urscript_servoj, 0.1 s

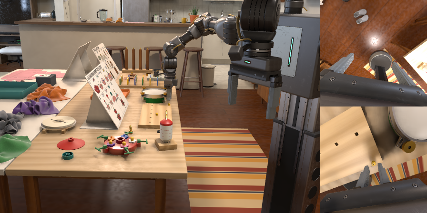R joints 82 114 -121 90 -52 4 -71, 100 -718 67, 0 0 -100, -68 -73 0, 25. L joints 124 33 -113 97 -84 27 150, 543 295 370, 0 0 -100, 0 -100 0, 110. Torso joints 795. Base. Camera 1104 792 597, -50 -81 -31, -85 52 2
servoj([1.4362, 1.9838, -2.1052, 1.5668, -0.9128, 0.0715, -1.2376]) # right
rq_move(197) # right
servoj([2.1683, 0.5707, -1.9680, 1.6885, -1.4696, 0.4730, 2.6111]) # left
rq_move(0) # left
set_torso([0.795])
set_base([0.000, 0.000, 0.0000])

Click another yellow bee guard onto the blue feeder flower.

servoj([1.4612, 1.9794, -2.1398, 1.5589, -0.8995, 0.0616, -1.2391]) # right
servoj([2.1674, 0.5723, -1.9688, 1.6886, -1.4690, 0.4721, 2.6100]) # left
set_base([0.000, 0.000, 0.0003])
